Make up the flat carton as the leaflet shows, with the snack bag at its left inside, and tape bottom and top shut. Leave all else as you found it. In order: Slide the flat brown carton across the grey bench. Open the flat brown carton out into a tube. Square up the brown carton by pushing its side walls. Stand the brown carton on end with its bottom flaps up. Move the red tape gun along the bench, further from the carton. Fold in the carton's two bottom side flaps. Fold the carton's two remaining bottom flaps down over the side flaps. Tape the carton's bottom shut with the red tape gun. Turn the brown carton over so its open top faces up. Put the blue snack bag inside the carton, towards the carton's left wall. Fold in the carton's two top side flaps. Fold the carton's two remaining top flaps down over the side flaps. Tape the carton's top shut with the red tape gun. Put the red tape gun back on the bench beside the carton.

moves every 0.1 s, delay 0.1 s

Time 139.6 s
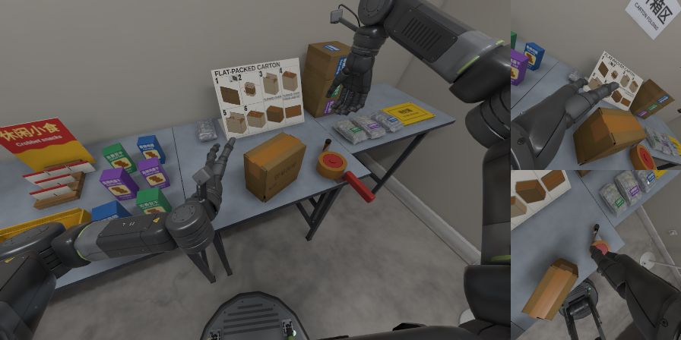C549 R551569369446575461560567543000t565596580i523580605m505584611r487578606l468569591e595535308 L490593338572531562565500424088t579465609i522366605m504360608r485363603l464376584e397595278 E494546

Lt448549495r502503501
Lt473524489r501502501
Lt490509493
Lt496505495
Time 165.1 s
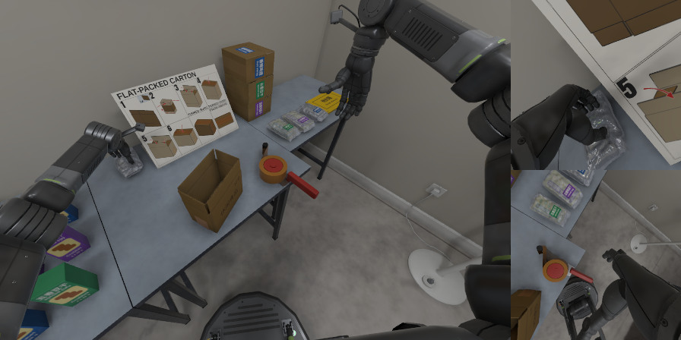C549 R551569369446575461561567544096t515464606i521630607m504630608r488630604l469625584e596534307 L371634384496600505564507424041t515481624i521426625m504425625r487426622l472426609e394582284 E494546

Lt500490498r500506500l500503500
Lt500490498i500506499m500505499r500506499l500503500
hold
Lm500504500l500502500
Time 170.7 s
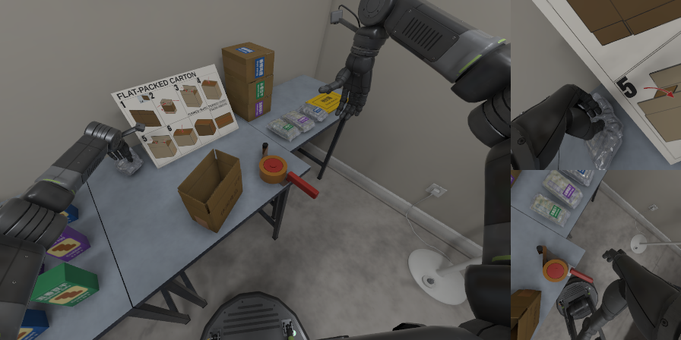C549 R551569369446575461561567544096t515464606i521630607m504630608r488630604l469625584e596534307 L371634384495600505564507423012t516467624i521441625m504441624r487442623l472443609e394582284 E494546

hold
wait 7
L500498499
L500491499
L500481499
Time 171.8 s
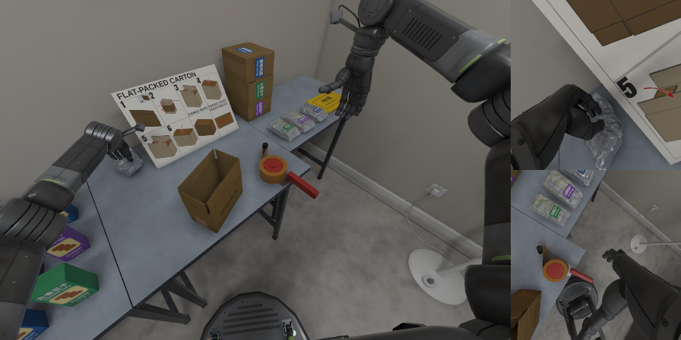C549 R551569369446575461561567544096t515464606i521630607m504630608r488630604l469625584e596534307 L371634384495600505564507424011t516467624i521441625m504441624r487442623l472444609e394581284 E494546

L500473499i500505498
L501469499501500500500m500503500
L501464499t500492498
L502459499502500501500
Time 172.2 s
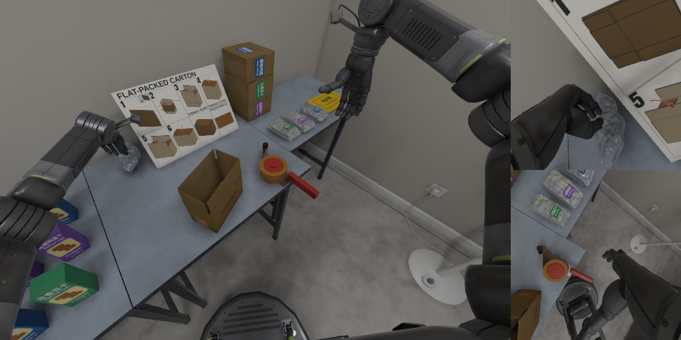C549 R551569369446575461561567544096t515464606i521630607m504630608r488630604l469625584e596534307 L372623384495600505564507424000t516460622i521445624m504444624r487445622l472444609e392578283 E494546

L503458497i500502500r500501500l500501500e491485498
L506461493501501501500t500498500i500502500m500501500r500502500l500502500e489486496
L507469491501502501500t499504503i500499502m500503501r500505500l500505500
L506483493t499503503i500501502r500503500l500503500
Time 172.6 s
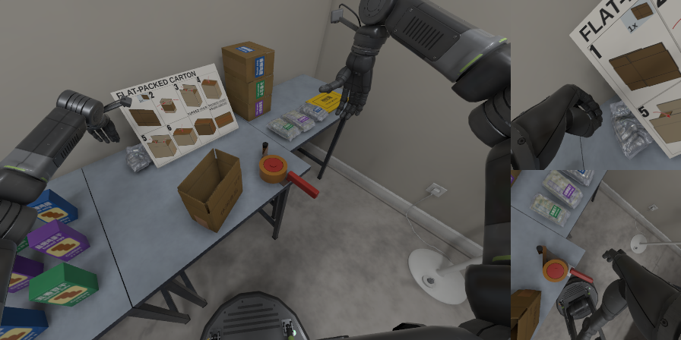C549 R551568368446575461561567544096t515464606i521630607m504630608r488630604l469625584e596534307 L373607382494600508563510423000t516459622i521445624m504445625r487448622l472446609e387573281 E494546

Lt499501502i500502501m500504501
Lt500497501i500505500
L500499499t500497499i500503499m500501500
Lt501492497i500506498m500503499
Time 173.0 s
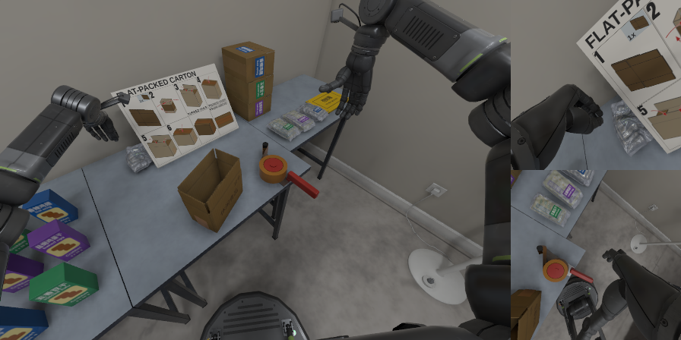C549 R551568369446575461561567544096t515464606i521630607m504630608r488630604l469625584e596534307 L374606382494599508563510423000t515459625i521448626m504449626r487449622l473447609e387573280 E494546

Lt501488496i500507497m500503498
Lt501494498i500504498m500502499
Lt501496499i500504499
hold
Li499504499
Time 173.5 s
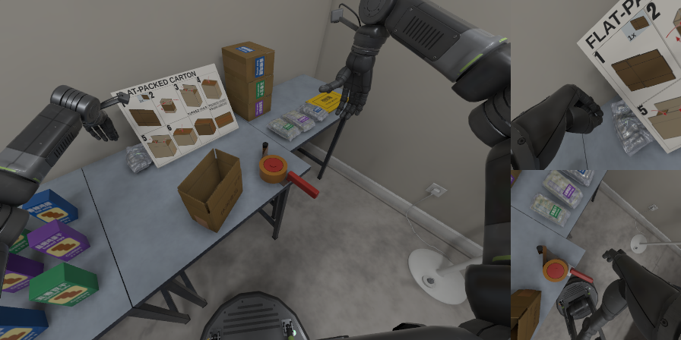C549 R551568369446575461561567544096t515464606i521630607m504630608r488630604l469625584e596534307 L374606382494599508563510423000t515458624i522448626m504450625r487449622l473447609e386573280 E494546

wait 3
Lt500496499i500503499
L501499499t500497499
L503505502t500505501i501495501m500493502r499492501l498493502
L505512505501500501500t500524502i501478503m499478503r499476503l497482503
L506517507501501501500t500539501i501462501m500460501r499465501l499462499
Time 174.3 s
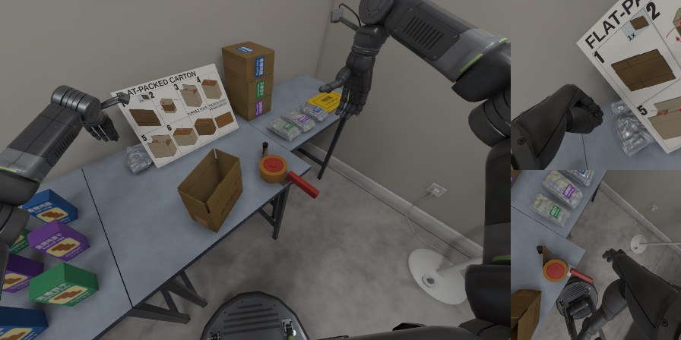C549 R551568369446575461561567544096t515464606i521630607m504630608r488630604l469625584e596534307 L374607382494599508563510423000t514461625i522446626m504446626r487445623l471443610e388573281 E494546

L506518507501501501500t500536499i499465498m501468499r500466499l501470498
L506518507501501501500r501479497l502481496
L507518507i499491498m500490499r501489498l502491496
L507518507502500501500m500494499r501496499
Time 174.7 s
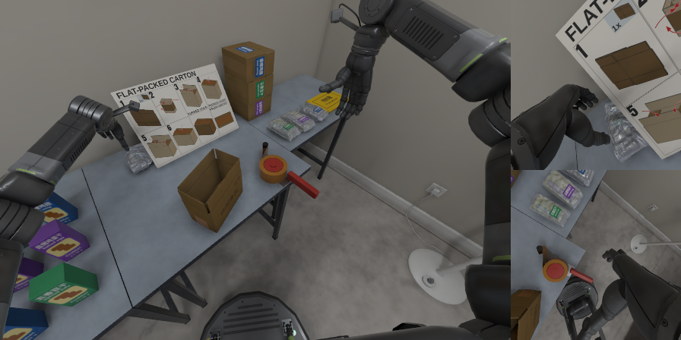C549 R551568369446575461561567544096t515464606i521630607m504630608r488630604l469625584e596534307 L377615386492599509561512422075t514499625i521408626m504410626r487407622l472411609e391577283 E494546

L507518506502500501500
L505512504
hold
hold
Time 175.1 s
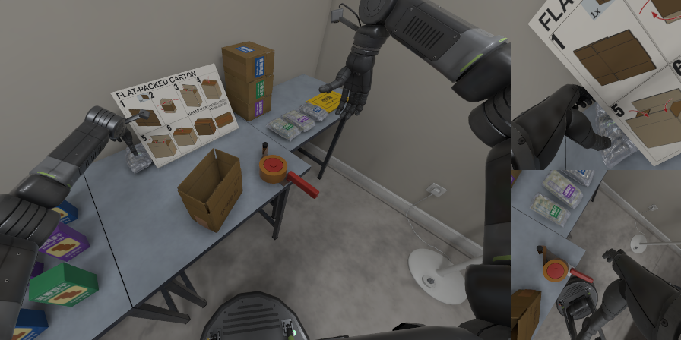C549 R551568368446575461561567544096t515464606i521630607m504630608r488630604l469625584e596534307 L379622388491599511561514422081t514501624i521406626m504405625r487405622l473408608e393579284 E494546

L500498499
hold
L499504500499499499500
L498516502496496497500
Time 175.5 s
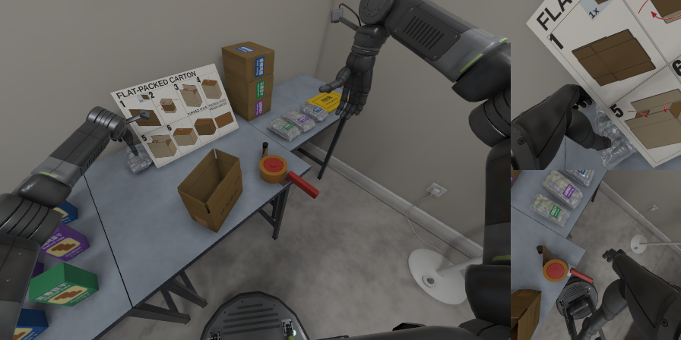C549 R551568369446575461561567544096t515464606i521630607m504630608r488630604l469625584e596534307 L379622388492599510562513422081t514501624i521406626m504405625r487405622l473408608e394579285 E494546

L497524503494494495500
L499524502495495496500
L499519500497498498500
L500516498
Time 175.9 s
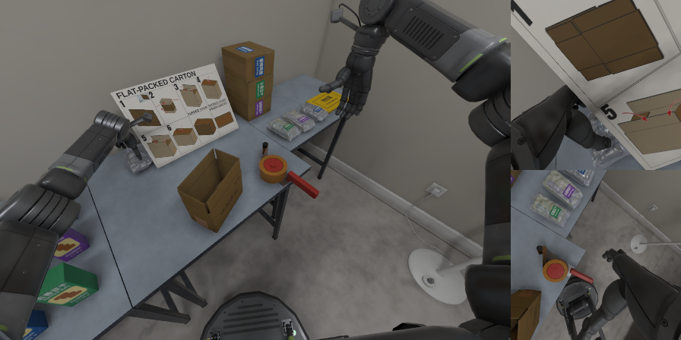C549 R551568368446575460561567543096t515464606i521630607m504630608r488630604l469625584e596534307 L378632389497600503567505426081t514501624i521406626m504405625r487405622l473408608e401579290 E494546

L500512498499500499500
L500508498t501500500
hold
hold
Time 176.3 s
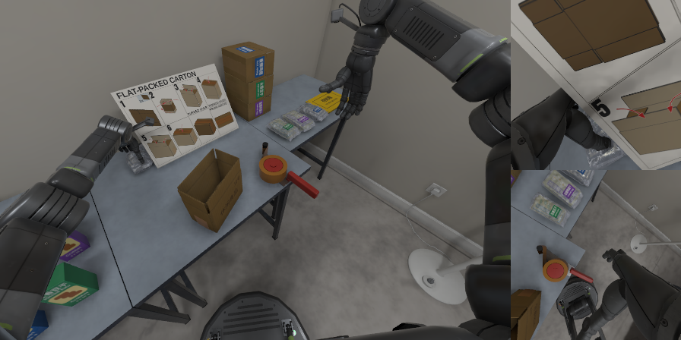C549 R551568369446575461560567544096t515464606i521630607m504630608r488630604l469625584e596534307 L378635389498600502567503426082t515501624i521405626m504405625r487405622l473408608e403580291 E494546

Lm500501501
hold
Lm499502500
Lt501499500
Lt500498500i500501500r500501500l499502501
Lt500494500i500505500m500505500r500505500l499506501
hold
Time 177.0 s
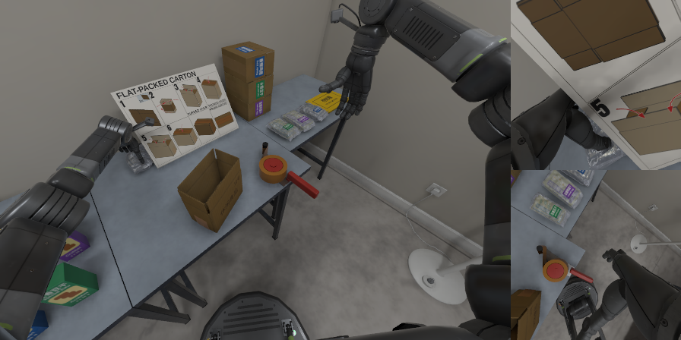C549 R551568369446575461561567544096t515464606i521630607m504630608r488630604l469625584e596534307 L378635389498600502567503426079t515500624i521406625m503406625r487406622l473411609e403580291 E494546

Lt500494500i500505500m500505500r500505500l500504500
Lt500494500i500505500m500505500r500505500l500504500
Lt500494500i500505500m500505500r500505500l500505500
Lt500494500i500505500m500505500r500505500l500505500
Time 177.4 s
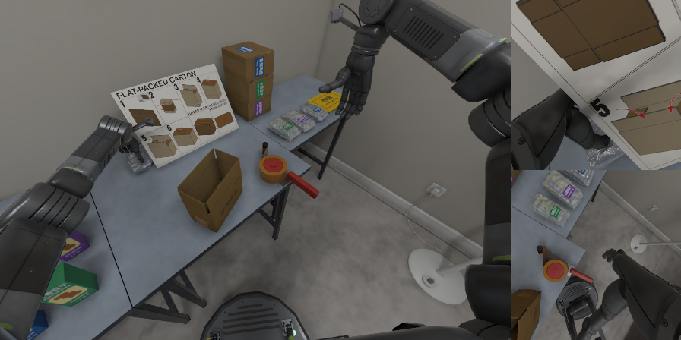C549 R551568369446575461561567544096t515464606i521630607m504630608r488630604l469625584e596534307 L378635389498600502567503426070t515496624i521411625m504411625r488412622l473418609e403580291 E494546

Lt500494500i500506500m500505500r500505500l500504500
Lt500493500m500505500r500505500l500505500
Li500506500m500505500r500505500l500505500
Lt500493500i500506500m500505500r500505500l500505500
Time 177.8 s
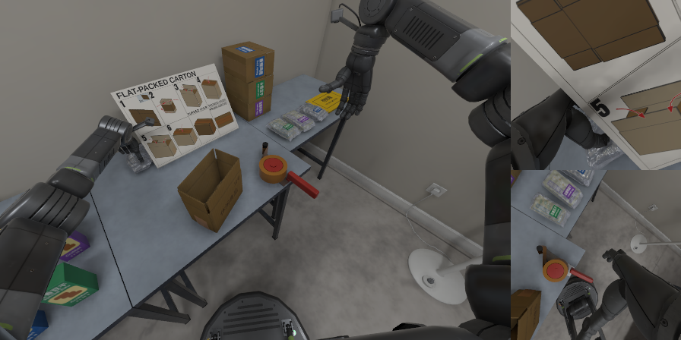C549 R551568369446575461561567544096t515464606i521630607m504630608r488630604l469625584e596534307 L378635389498600502567503426063t515493624i521414625m504415625r487417622l473424609e403580291 E494546

Lm500505500r500505500l500505500
Lt500493500i500505500m500505500r500505500l500505500
Lt500498500i500505500m500505500r500505500l500505500
Li500505500m501505499r500505500l500505500
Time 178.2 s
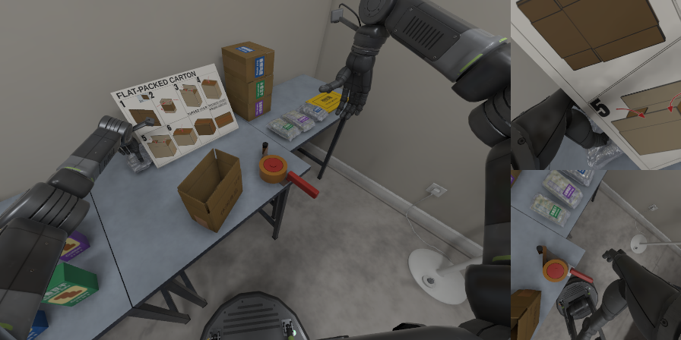C549 R551568369446575461561567544096t515464606i521630607m504630608r488630604l469625584e596534307 L378635389498600502567503426059t515492624i521418625m503419626r487421622l473430609e403580291 E494546

Li500505500m501506499r500505500l500505500
Li500505500m500505500r500505500l500505500
Li500505500m500505500r500506500l500505500
Li500505500m500505500r500506500l500505500
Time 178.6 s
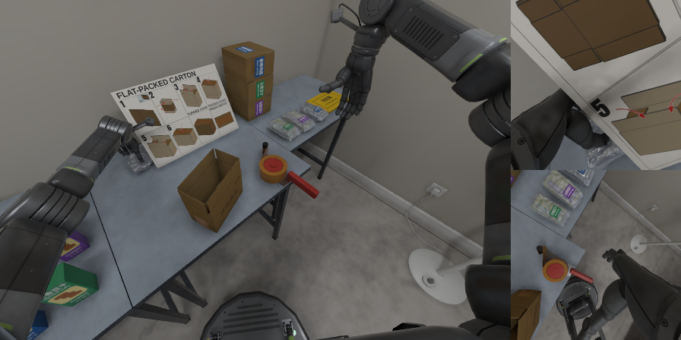C549 R551568369446575461561567544096t515464606i521630607m504630608r488630604l469625584e596534307 L378635389498600502567503426057t515494624i521421625m504423626r487426622l473436609e403580291 E494546

Li500505500m500505500r500506499l500505500
Li500505500m500505500r500506499l500505500
Li500505500m500506500r500506499l500505500
Li500506500m500506500r500506500l500505500
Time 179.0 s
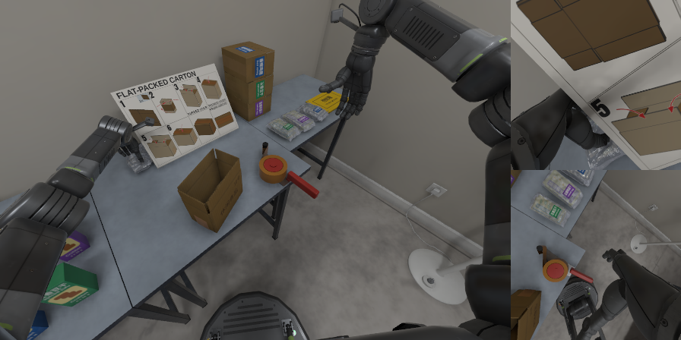C549 R551568368446575461561567544096t515464606i521630607m504630608r488630604l469625584e596534307 L378635389497600502567503426053t515494624i521424626m504427626r487431622l473442609e403580291 E494546

Li500506500m500506500r500505500l500505500
Li500507499m500507499r500506500l500505500
Li500507499m500507499r500507499l500505500
Li500507499m500507499r500507499l500504500
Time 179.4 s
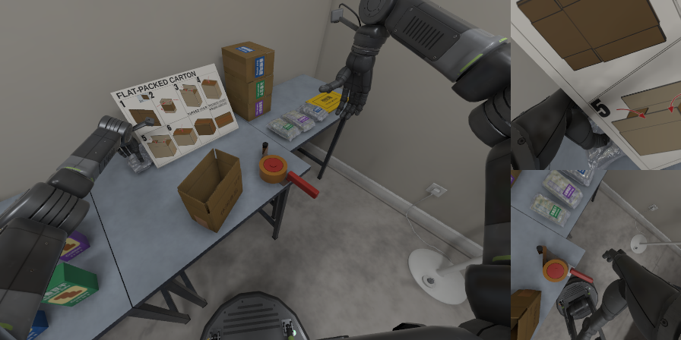C549 R551568368446575461561567544096t515464606i521630607m504630608r488630604l469625584e596534307 L378635389497600502567503426049t515494624i521429626m504433626r487436622l473449609e403580291 E494546

Lm500506500r501507499
Li500505500m500506500r501506499
Li501505500m500506499r500506499
Li501506500m501507499r500506499
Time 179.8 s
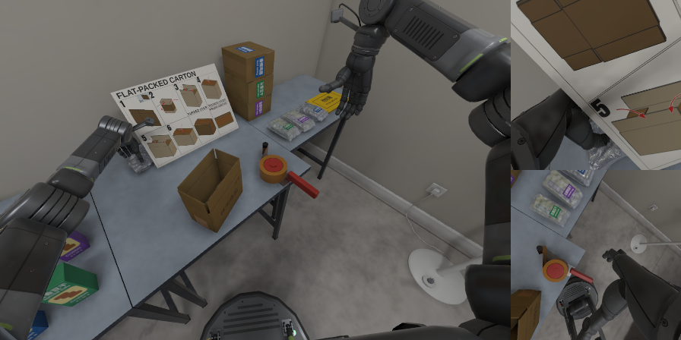C549 R551568368446575461561567544096t515464606i521630607m504630608r488630604l469625584e596534307 L378635389498600502567503426045t515495624i521432626m503437626r487441622l473451609e403580291 E494546

Li500507499m501507499r500506500
Li500507499m500507499r501506500
Li500507499m500507499r500507499
Li500507500m500507499r500508499
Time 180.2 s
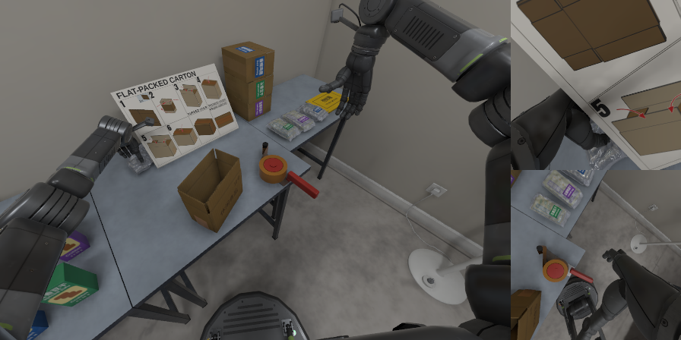C549 R551568369446575461561567544096t515464606i521630607m504630608r488630604l469625584e596534307 L378635389498600502567503426040t515495624i521437626m504443626r487445623l473451609e403580291 E494546

Lm500507499r500508499
Li500508499m500507499
Li500509499m500507499
Li500509499m501506499
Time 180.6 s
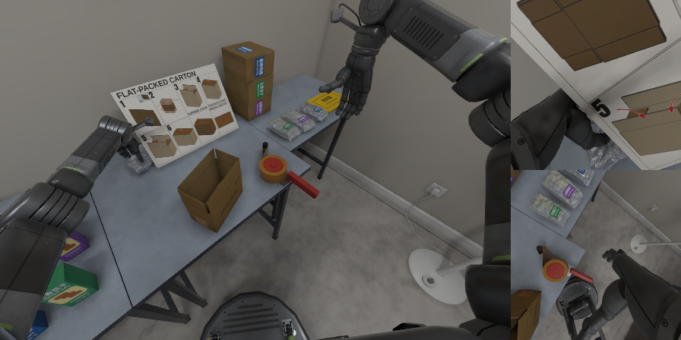C549 R551568369446575461561567544096t515464606i521630607m504630608r488630604l469625584e596534307 L378635389498600502567503426034t515495624i521442627m503449626r486450623l473451609e403580291 E494546

Li500509499
Li500509498
Lt500485500i499506498m500504498
Lt500480499i499506497m500505497
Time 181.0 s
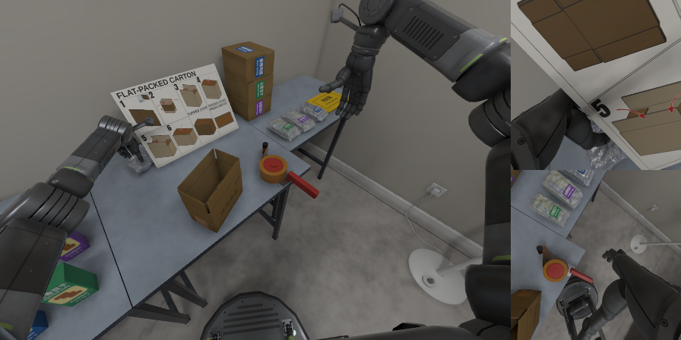C549 R551568369446575461561567544096t515464606i521630607m504630608r488630604l469625584e596534307 L378635389498600502567503426029t515494624i522449626m504451626r487451623l473451609e403580291 E494546

Lt501476498i499508497m500506497
Lt500479498i499509497
Lt500481498
Lt500483498i499507497
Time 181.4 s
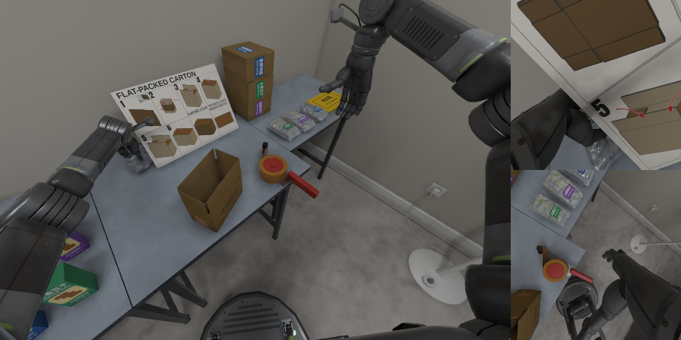C549 R551568369446575461560567544096t515464606i521630607m504630608r488630604l469625584e596534307 L378635389498600502567503426016t516483625i521453625m503452626r487451623l473451609e403580291 E494546

Lt500483497i499507497
Lt500483497
hold
hold
hold
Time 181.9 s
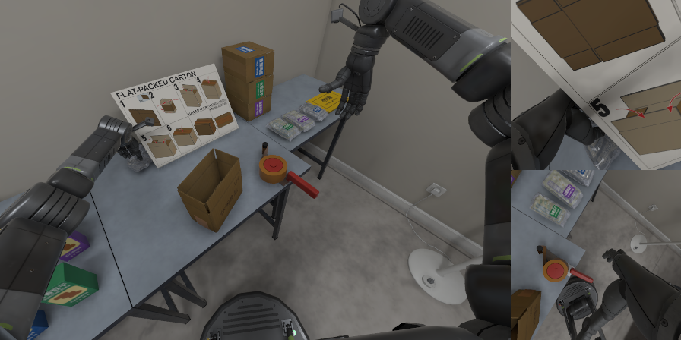C549 R551568369446575461560567544096t515464606i521630607m504630608r488630604l469625584e596534307 L378635389498600502567503426011t515479624i521454624m503452626r487451623l473451609e403580291 E494546

hold
hold
hold
hold
hold
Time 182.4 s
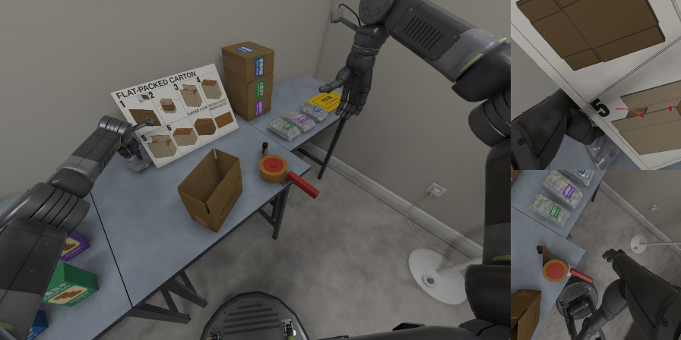C549 R551568369446575461561567544096t515464606i521630607m504630608r488630604l469625584e596534307 L378635389498600502567503426010t515478624i521455624m503452626r487451623l473451609e403580291 E494546

hold
hold
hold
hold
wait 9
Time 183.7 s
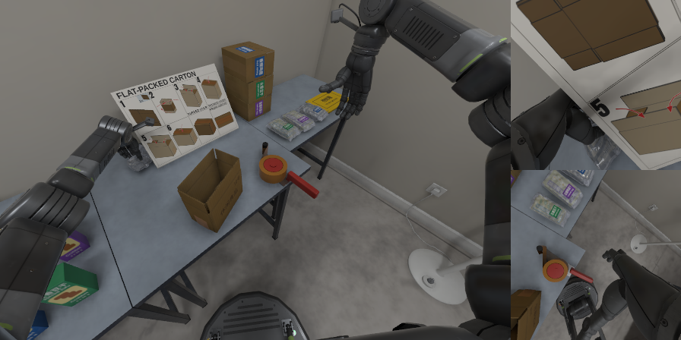C549 R551568369446575461561567544096t515464606i521630607m504630608r488630604l469625584e596534307 L378635389498600502567503426010t515478624i521455624m503452626r487451623l473451609e403580291 E494546

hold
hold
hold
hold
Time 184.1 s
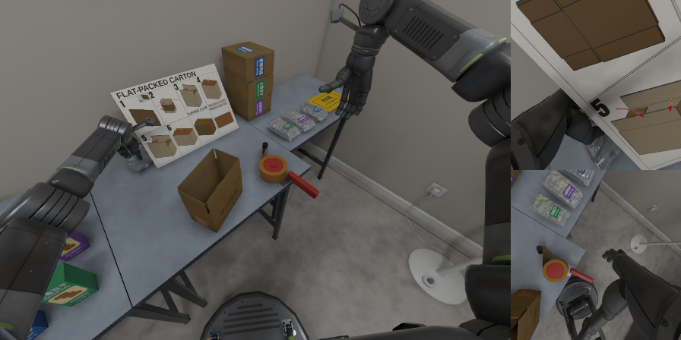C549 R551568369446575461561567544096t515464606i521630607m504630608r488630604l469625584e596534307 L378635389498600502567503426009t515478624i521455624m503452626r487451623l473451609e403580291 E494546

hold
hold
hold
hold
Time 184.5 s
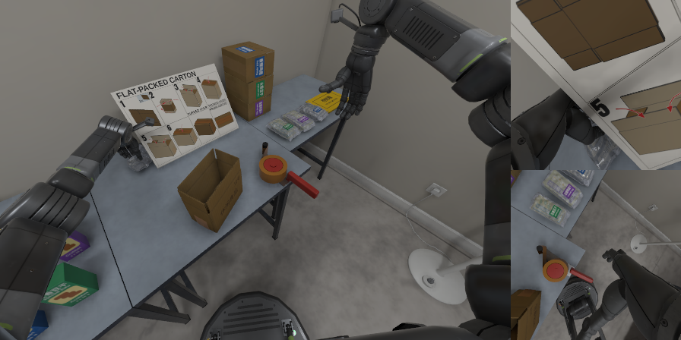C549 R551568369446575461560567544096t515464606i521630607m504630608r488630604l469625584e596534307 L378635389498600502567503426009t515478624i521455624m503452626r487451623l473451609e403580291 E494546

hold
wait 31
L498493496
L496487494501500501500
L494482492
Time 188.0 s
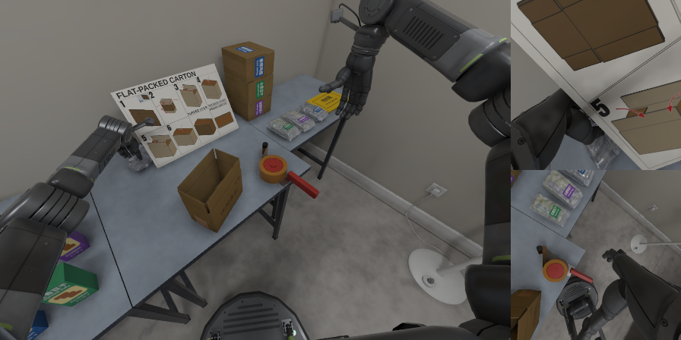C549 R551568369446575460560567543096t515464606i521630607m504630608r488630604l469625584e596534307 L377634389498600502567503426009t515477624i521455624m503453626r487451623l473451609e400580289 E494546

L495479492502500501500
L496475490
L496472489502500501500e482492489
L495469488
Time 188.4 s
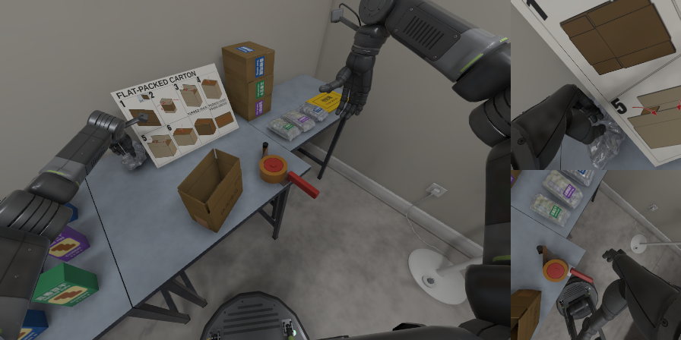C549 R551568368446575461561567544096t515464606i521630607m504630608r488630604l469625584e596534307 L376626386496600504567506426008t515476624i521454624m503453626r487452622l473451609e394578284 E494546

L495468486502500502500
L498469485
L501469483501501501500
L507468481501502501500
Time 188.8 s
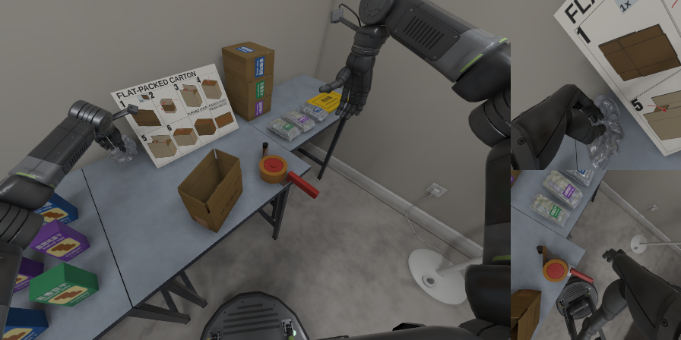C549 R551568368446575461561567544096t515464606i521630607m504630608r488630604l469625584e596534307 L374614380494600507567509426008t515476624i521454624m503453626r487452622l473451609e387576279 E494546

L513469478500503501500
L520470475500505500500
L525469473499506500500
L527470472499506500500
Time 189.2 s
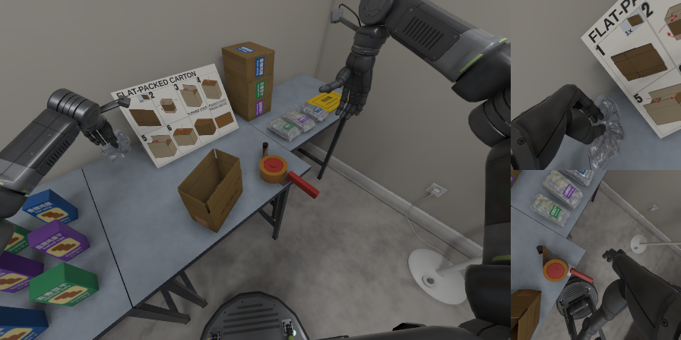C549 R551568369446575460561567543096t515464606i521630607m504630608r488630604l469625584e596534307 L380602372493599508562511423008t515476624i521455624m503453626r487452622l473451609e380574272 E494546

L529470473499506499500e489490489
L529472473499507499500
L531473475499508499500
L534476476498511500500
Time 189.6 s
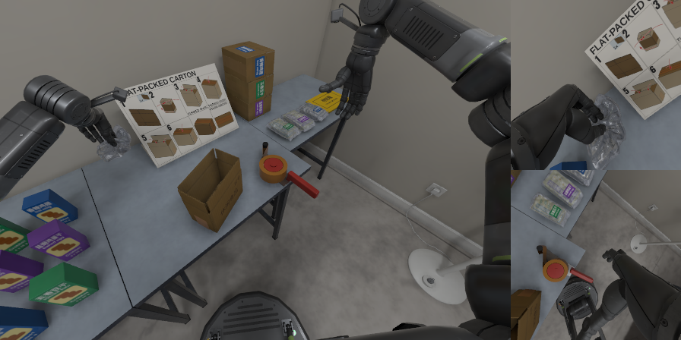C549 R551568369446575460561567543096t515464606i521630607m504630608r488630604l469625584e596534307 L391591361494600508555510417007t515476624i521454624m504454625r487452622l473451609e376570268 E494546

L537480479498513500500
L541484481498515499500
L544488484498517499500
L545490485498518499500
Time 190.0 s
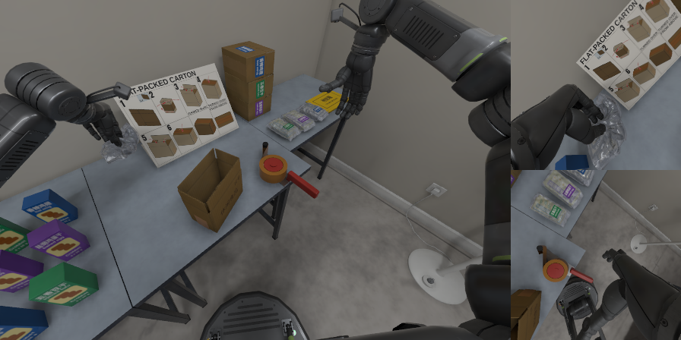C549 R551568369446575461561567544096t515464606i521630607m504630608r488630604l469625584e596534307 L406584353496600507539508408007t514475624i521454624m504454625r487452622l473451609e376569268 E494546

L545491485498519499500
L545491485498519499500e506498509
L545491485498519500500t502489498e508497512
L545491485498518500500e509497514
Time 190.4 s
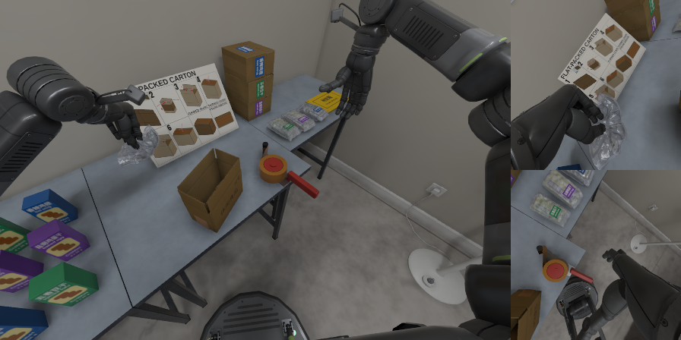C549 R551568369446575460561567544096t515464606i521630607m504630608r488630604l469625584e596534307 L424581347498600505514505401006t514475624i521454624m504454625r487452622l473451609e378569272 E494546

L545494486498517499500e512500516
L544495487498516499500e513500517
L543497488498516500500
L542499489499515500500
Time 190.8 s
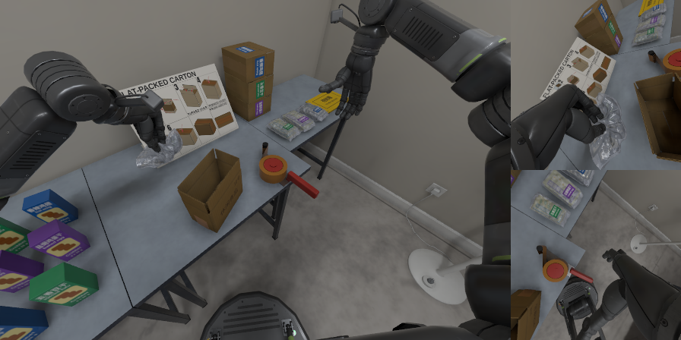C549 R551568369446575461561567544096t515464606i521630607m504630608r488630604l469625584e596534307 L442579342499600503490503401006t514475624i521454624m504454625r487453622l473451609e383568278 E494546

L542500490499514499500
L542501490499513499500
L542502489499512499500
L542502489499513500500
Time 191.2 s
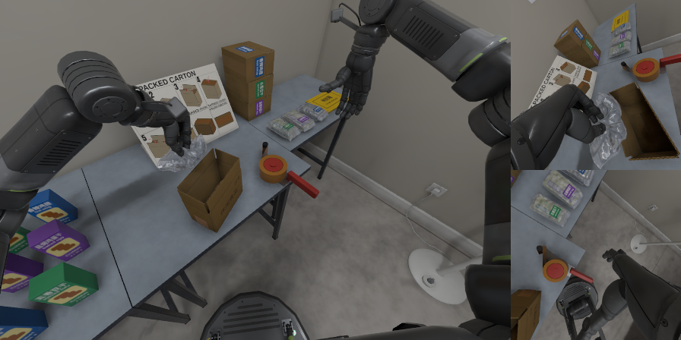C549 R551568369446575461561567544096t515464606i521630607m504630608r488630604l469625584e596534307 L459579339499600501471501404006t515475624i521454624m504454625r487453622l473451609e391570286 E494546

L539501490499512500500
L525500494499508500500
hold
hold
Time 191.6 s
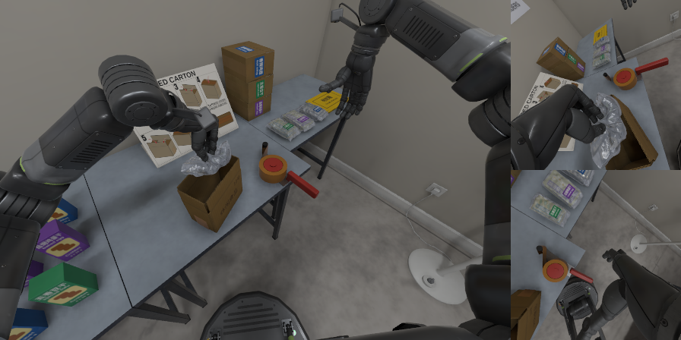C549 R551568369446574461560567544096t515464606i521630607m504630608r488630604l469625584e595534307 L472580336499600500458500409006t515475624i521454624m504454625r487453622l473451609e397570291 E494546

hold
hold
L499499499
L499500499
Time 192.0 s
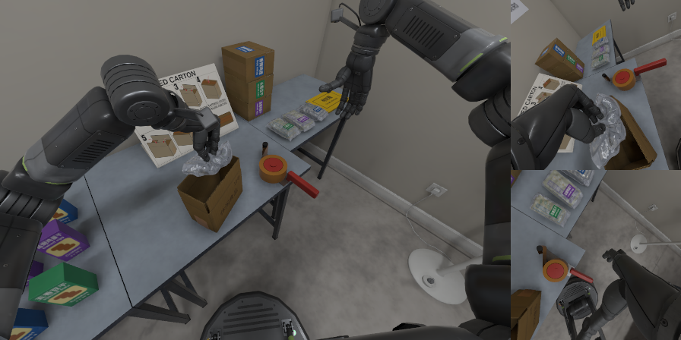C549 R551568369446575461560567544096t515464606i521630607m504630608r488630604l469625584e596534307 L472580336500600500458500409006t515474624i521454624m504454625r487453622l473451609e397570290 E494546

hold
hold
L499498498
hold
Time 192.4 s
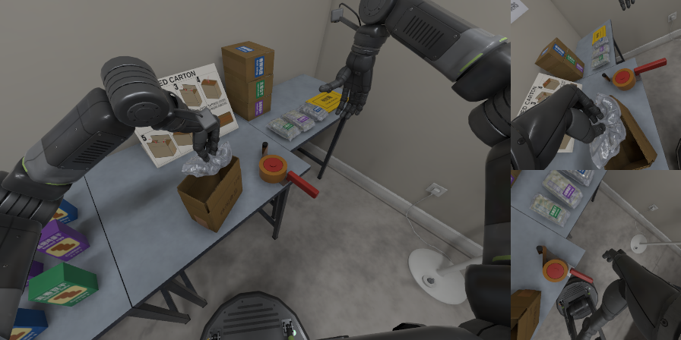C549 R551568369446575461560567544096t515464606i521630607m504630608r488630604l469625584e595534307 L472581336500600500458500409006t515474624i521454624m504454625r487453622l473451609e397570290 E494546

hold
hold
hold
hold
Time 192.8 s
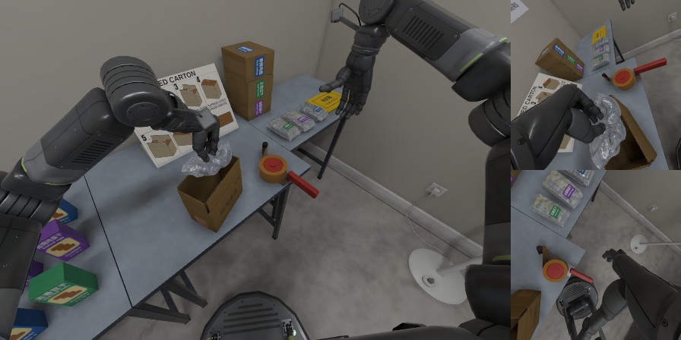C549 R551568369446575461560567544096t515464606i521630607m504630608r488630604l469625584e595534307 L472581336500600500458500409006t515474624i521454624m504454625r487453622l473451609e397570290 E494546

hold
hold
hold
hold
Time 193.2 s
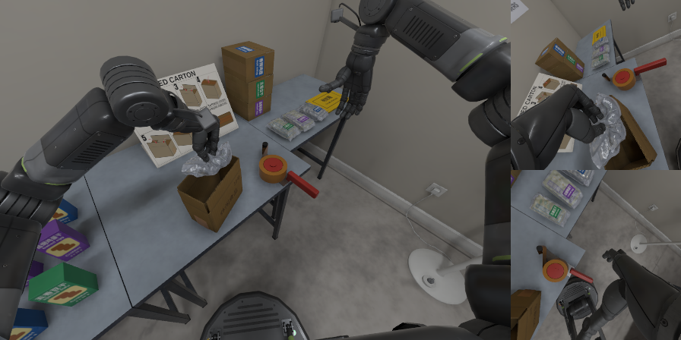C549 R551568369446575461560567544096t515464606i521630607m504630608r488630604l469625584e595534307 L472581336500600500458500409006t515474624i521454624m504454625r487453622l473451609e397570290 E494546

hold
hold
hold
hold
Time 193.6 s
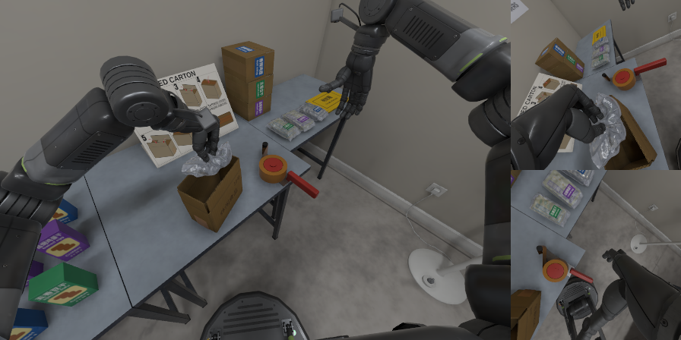C549 R551568369446575461560567544096t515464606i521630607m504630608r488630604l469625584e595534307 L472581336500600500458500409006t515474624i521454624m504454625r487453622l473451609e397570290 E494546

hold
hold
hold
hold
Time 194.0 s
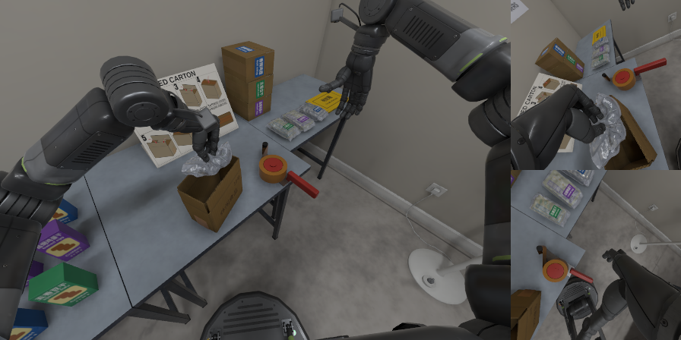C549 R551568369446575461560567544096t515464606i521630607m504630608r488630604l469625584e595534307 L472581336500600500458500409006t515474624i521454624m504454625r487453622l473451609e397570290 E494546

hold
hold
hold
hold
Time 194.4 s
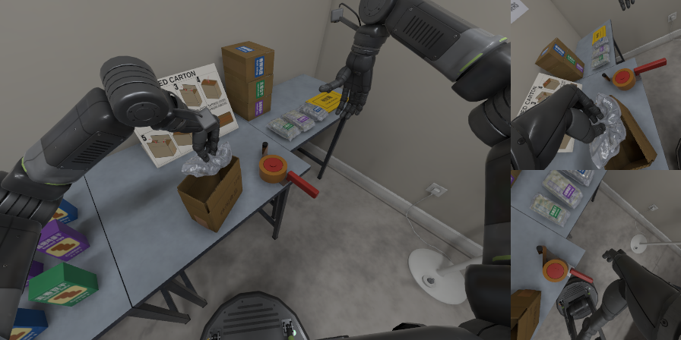C549 R551568369446575461560567544096t515464606i521630607m504630608r488630604l469625584e595534307 L472581336500600500458500409006t515474624i521454624m504454625r487453622l473451609e397570290 E494546

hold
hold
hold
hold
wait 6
